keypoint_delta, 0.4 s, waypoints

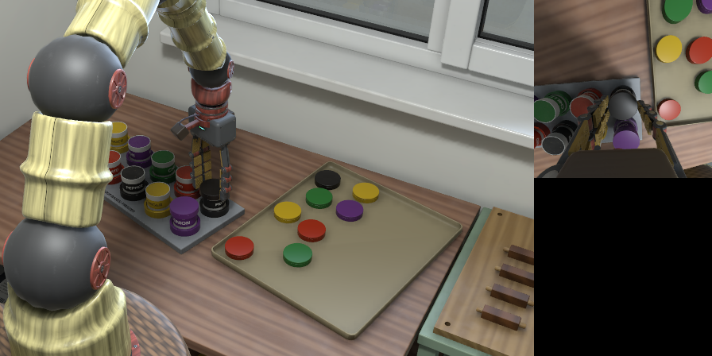R -89 1033 1339, 0 100 -1, 70 0 -71, 57. Base. Camera 1117, 1 60 80, 100 -2 0

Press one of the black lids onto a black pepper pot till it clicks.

R499522494503500495493500505 B500499500
